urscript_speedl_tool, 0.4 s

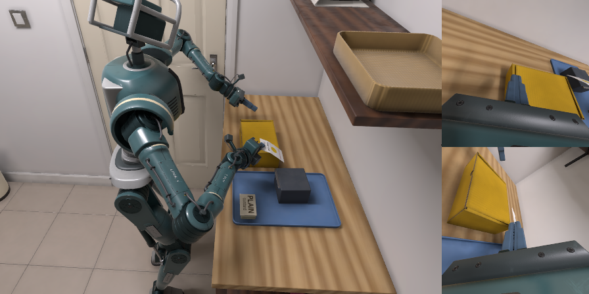R 165 738 936, 58 25 77, 38 -92 1, 0. L 167 752 1238, 83 51 -21, -14 -18 -97, 0. Base. Camera 1750, 1 62 78, 100 -2 0

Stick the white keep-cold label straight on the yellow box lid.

speedl(in_tool([0.164, -0.019, 0.146, -0.13, -0.05, -0.12]), a=5) # right
rq_move(255) # right
speedl(in_tool([0.043, 0.048, 0.048, -0.18, -0.67, -0.13]), a=5) # left
rq_move(255) # left
set_base([0.000, 0.000, 0.000])
